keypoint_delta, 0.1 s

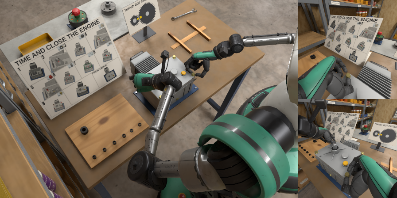R 199 923 656, -30 82 -48, -84 1 54, 8, tips 17 31 106, 18 64 108, 6 43 74, -10 40 66, -22 39 59. L -24 922 639, -3 82 58, 100 0 5, 8, tips 18 -30 106, 18 -64 108, 7 -43 74, -10 -40 66, -21 -39 59. Base. Camera 1926, 0 87 50, 100 0 0

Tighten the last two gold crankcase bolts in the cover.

R499500501497499502505499495t500503500i501495500m500500500r500500500l501500499 L502501500489502499501502498t500496500i501505500m500500500l500500500 B500500500
